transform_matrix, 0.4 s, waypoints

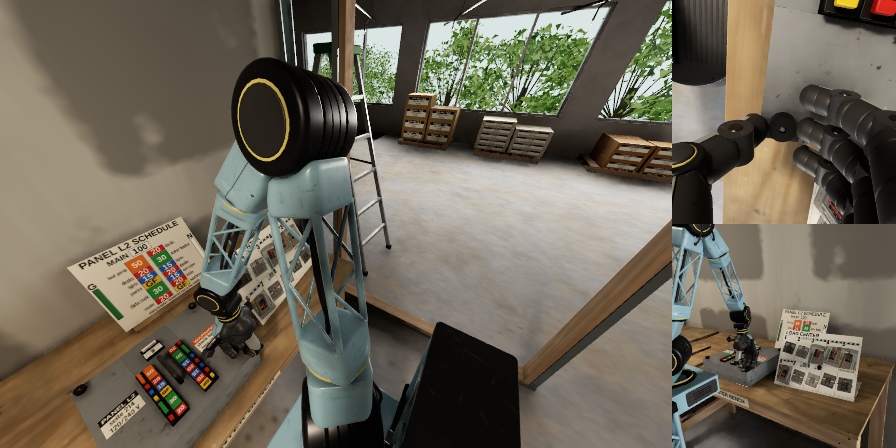R 424 -27 115, 0 0 -100, 99 12 0, 23, tips 0 -25 176, 30 21 178, 0 21 178, -30 20 178. Base. Camera -13 128 836, 44 -70 -56, -84 -53 0
matrix: -0.121 0.993 -0.004 0.424 0.993 0.121 -0.003 -0.027 -0.002 -0.005 -1.000 0.115; gripper: 0.023; thumb: 0.000 -0.025 0.176; index: 0.030 0.021 0.178; middle: 0.000 0.021 0.178; ring: -0.030 0.020 0.178
base: 0.000 0.000 0.000

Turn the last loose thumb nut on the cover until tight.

matrix: 0.225 0.974 -0.005 0.425 0.974 -0.225 -0.001 -0.027 -0.003 -0.005 -1.000 0.115; gripper: 0.005; thumb: 0.000 -0.009 0.170; index: 0.030 0.014 0.176; middle: 0.000 0.012 0.176; ring: -0.030 0.013 0.176
